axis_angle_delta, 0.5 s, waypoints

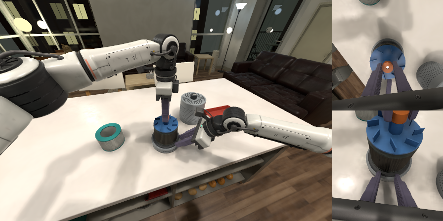R 471 -102 41, 32 53 -78, 85 -52 0, 37. L 507 -39 166, 0 0 -100, 98 -19 0, 28. Base. Head -5 38. Camera 153 -9 475, 79 -7 -61, -9 -100 0

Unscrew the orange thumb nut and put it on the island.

right position: 0.0 0.3 -1.3; rotation: -0.69 0.72 0.09 1.6; gripper: 3.6
left position: 0.3 0.3 -0.2; rotation: 0.02 0.00 1.00 24.6; gripper: 1.9
base: 0.0 0.0 0.0
